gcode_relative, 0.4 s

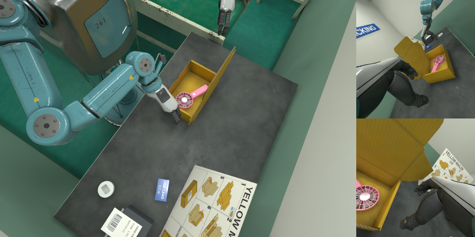R 492 -153 931, 0 0 -100, 96 -29 0, 85, tips 15 -3 124, 21 97 126, 4 96 126. L 490 255 993, 12 -23 -97, -45 85 -26, 60, tips 15 -9 124, 21 -84 125, 4 -84 125. Base. Camera 635 -367 1581, -14 30 -94, 86 51 4

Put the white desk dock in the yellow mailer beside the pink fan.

T1 G91 G1 X-16.4 Y-109.6 Z2.1 A0.4 B0.0 C5.9 S85.0
T2 G91 G1 X0.0 Y0.0 Z0.0 A0.0 B0.0 C0.0 S60.1
